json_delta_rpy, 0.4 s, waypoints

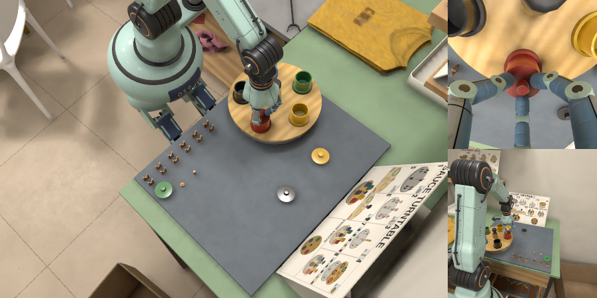R 379 4 137, 0 0 -100, 100 -6 0, 24, tips 0 -20 147, 17 10 147, -18 10 146. Base. Camera 797 -463 1171, -36 27 -89, 71 70 -7

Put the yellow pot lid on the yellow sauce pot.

{"arm": {"position": {"x": 0.0, "y": 0.0, "z": 5.0}, "grip": 0.19, "thumb": {"thumb_x": 0.0, "thumb_y": -2.2, "thumb_z": 0.0}, "index": {"index_x": 2.5, "index_y": 1.3, "index_z": 0.0}, "middle": {"middle_x": -0.8, "middle_y": 0.3, "middle_z": 0.0}}, "base": {"forward": 0.0, "left": -0.1, "turn_left": 0.0}}
